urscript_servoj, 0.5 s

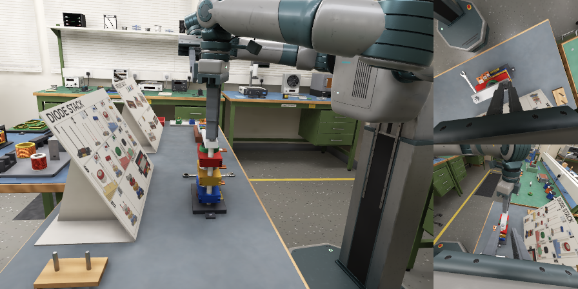R joints 94 35 -82 95 -63 55 -31, 655 8 313, 6 76 -64, 100 -9 0, 29. L joints 93 35 -84 90 -88 97 -150, 665 204 199, 0 -1 -100, 41 91 -1, 12. Torso joints 680. Camera 820 830 365, -25 -93 -29, -97 24 5
servoj([1.6353, 0.6143, -1.4319, 1.6527, -1.0982, 0.9570, -0.5342]) # right
rq_move(197) # right
servoj([1.6184, 0.6133, -1.4673, 1.5637, -1.5344, 1.6901, -2.6134]) # left
rq_move(231) # left
set_torso([0.680])

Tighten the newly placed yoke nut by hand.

servoj([1.6350, 0.6138, -1.4317, 1.6513, -1.0977, 0.9574, -0.5351]) # right
servoj([1.6195, 0.6103, -1.4702, 1.5614, -1.5322, 1.6958, -2.2093]) # left
rq_move(211) # left
